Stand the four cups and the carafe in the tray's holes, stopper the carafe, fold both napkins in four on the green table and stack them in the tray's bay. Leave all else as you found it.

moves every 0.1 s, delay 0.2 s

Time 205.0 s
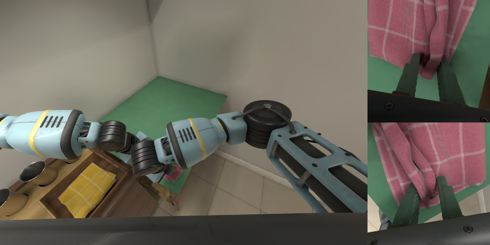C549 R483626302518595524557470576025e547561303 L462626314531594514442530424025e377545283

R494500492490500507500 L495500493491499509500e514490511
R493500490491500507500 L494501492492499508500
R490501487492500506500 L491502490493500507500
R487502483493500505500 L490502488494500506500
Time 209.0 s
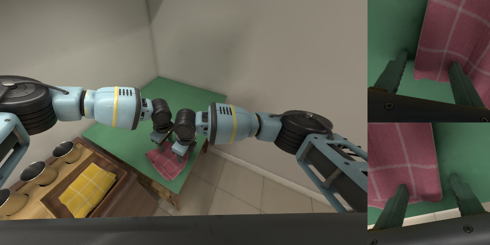C549 R496630317499600498553502585057e572567302 L475630330499600499447498415057e411544302

R496503492500500500500 L495502493
R497503494500500500474 L495503494500499500490
R497503494499500500500 L495503494498499500490
R496503494499501500492 L494503493498500501490
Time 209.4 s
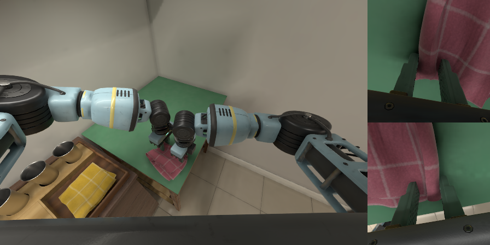C549 R495629314498600498553503585015e571568302 L473630328499600498447498415027e409543301

R495503492499500500493 L494503492499500501491
R495504491499500500494 L494503491499500501491
R497504493499500500494 L496503494499500500495
R498504495499500500494 L497503497
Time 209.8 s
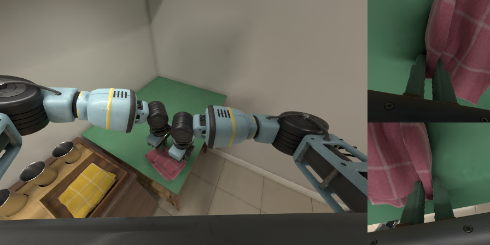C549 R493629312498600497553504585012e570568302 L472630325498600497447496415008e407543300

hold
hold
hold
hold
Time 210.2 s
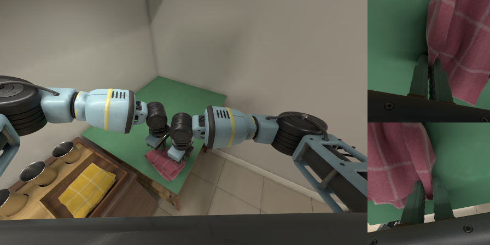C549 R493629311498600497553504584012e570568302 L471630325499600497447497415004e407543300

hold
R497490494500499499500 L495490495501500500500e495490498
R495476490502499498500 L493476492502500499500e488480495
R494464490 L493463491502500499500
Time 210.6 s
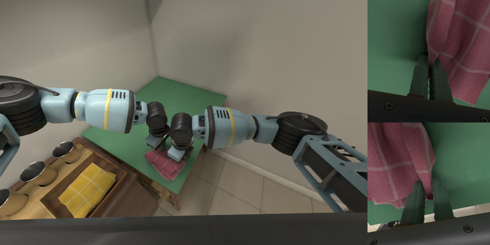C549 R492628310498600497553504585012e569568302 L471628323499600497447497415003e406541300

R494459490501500499500 L494458489501500499500
R493452489501499499500e492472506 L494452488501499499500
R493448488500497500500 L493449486500497500500
R496453492500492500500e496484503 L495453484500491501500e489472488
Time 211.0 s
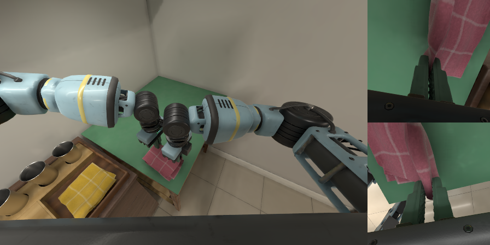C549 R490610306500600500552500585012e567558304 L468610319501600500448500415003e398530295

R500464496500485500500e498480502 L499463483499484500500e494476489
R505474502499477500500 L504473483499477500500
R508480507499471500500 L507480482500471500500
R509485509500469500500 L508485480499469501500
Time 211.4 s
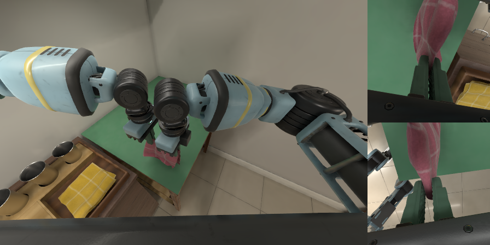C549 R490593304500600500532500595011e566549306 L467593312501600500468501405003e395520291

R509485509500468500500 L508485481499468500500e506483496
R509485509500468500500 L508485481500468500500e506481495
R509486508500469500500 L507486482500470500500e507483495
R508489506500475500500e508486499 L506489486500475500500e505486496
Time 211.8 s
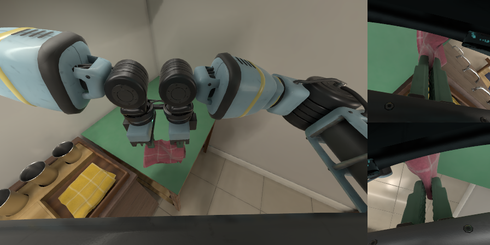C549 R493586308500600500484500599010e569545305 L471586303500600500516500401003e397512289

R505492505500483500500e507482499 L504492490499482500500e504490497
R502496503500491500500e504488499 L502496494499491500500
L500499498
hold
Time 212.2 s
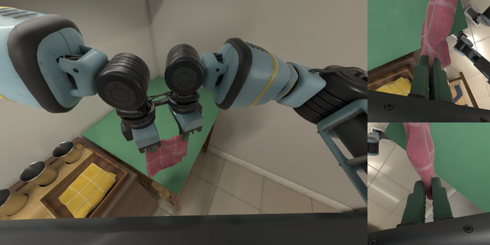C549 R496582310500600500458500591010e572540305 L473582298500600500542500409003e399508288

L500500501500500500500
hold
hold
R500500500 B500500504
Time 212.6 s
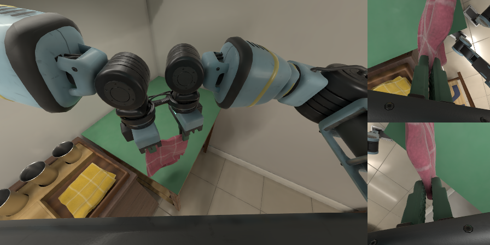C549 R496582310500600500458500591010e572540305 L473582298500600500543500409003e399508288

B500500515
B499501528
B498502541
B498502551
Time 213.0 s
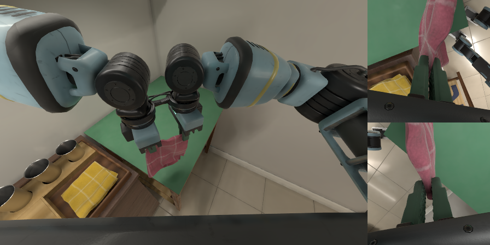C549 R496582310500600500458500591010e572540305 L472582298500600500542500409003e398508288

B498502560
B498503567
B498503572
B498503575
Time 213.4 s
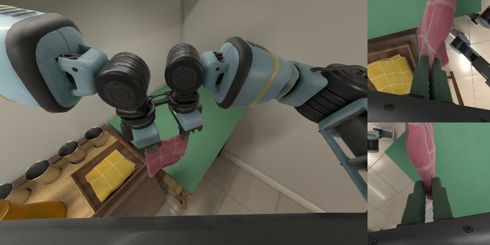C549 R496582310500600500458500591010e572540305 L472582298500600500542500409003e398508288

B497502575
B497502572
B498503566
B498503559
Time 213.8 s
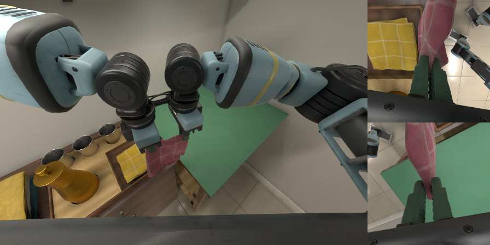C549 R496582310500600500458500591010e572540305 L473582298500600500542500409003e399508288

B498502550
B499501539
B500501526
B500500513
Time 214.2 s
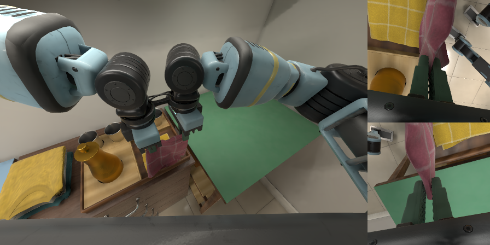C549 R496582310500600500458500591010e572540305 L473582298500600500542500409003e399508288

hold
hold
hold
hold
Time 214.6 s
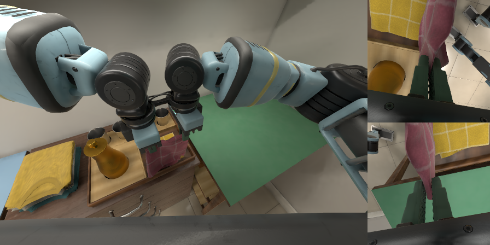C549 R496582310500600500458500591010e572540305 L473582298500600500542500409003e399508288

hold
hold
hold
hold
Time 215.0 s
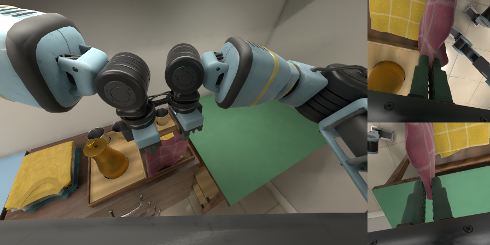C549 R496582310500600500458500591010e572540305 L473582298500600500542500409003e399508288

hold
hold
hold
hold
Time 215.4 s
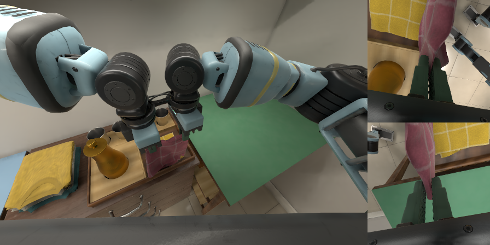C549 R496582310500600500458500591010e572540305 L473582298500600500542500409003e399508288

hold
hold
R502515492 L502514492
R504530485500499500500 L504530485500499500500
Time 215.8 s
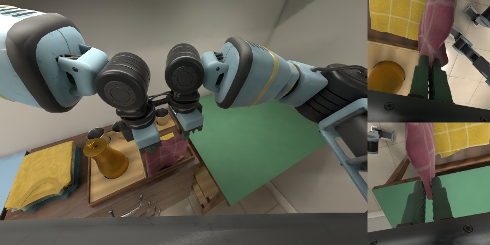C549 R496582310500600500458500591010e572540305 L473582298500600500542500409003e399508288

R504538486 L504538485
R501537491 L501537491e508514510
R494530506 L494530506e499514506
R488521523500499500500 L488521522e492513502
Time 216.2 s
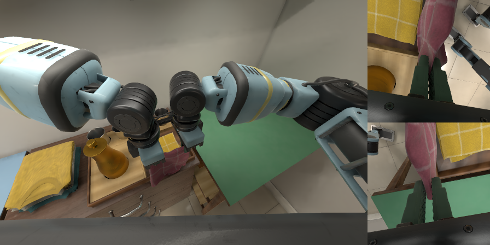C549 R497597304500600500457500590010e574548304 L474597293500600500543500410003e402513292

R484517531 L484517531
R484516533 L483516533
R484515532 L484515532
R485516531 L485516531
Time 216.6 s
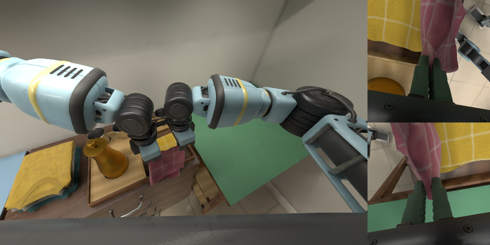C549 R491606316500600499456501590010e567552305 L468605305500600499543500410003e398520293

R486517529 L485517529e495511501
R487518528500500500500 L486518527500499499500e497512502
R488519524499500499500 L489519524499499499500
R489520521498500499500 L490521521498500499500
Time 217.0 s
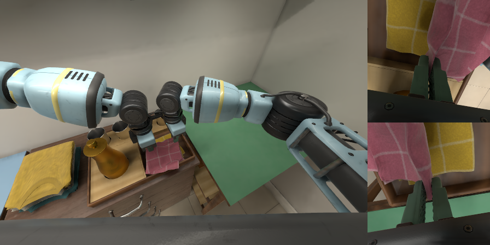C549 R485613329500600499456501590010e558556305 L461613318501600499544499410003e395526293

R491519518498500499500 L491519518498500499500
R493517514498500499519 L493517514498500499526
R496509508 L496509508
R499503503 L499503503
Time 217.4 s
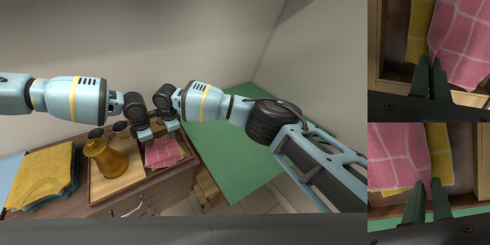C549 R481621337502600495456505590020e547560304 L457621326502600495544495410008e395533295

Re500496500
L501500500500500500500
L500500500
hold
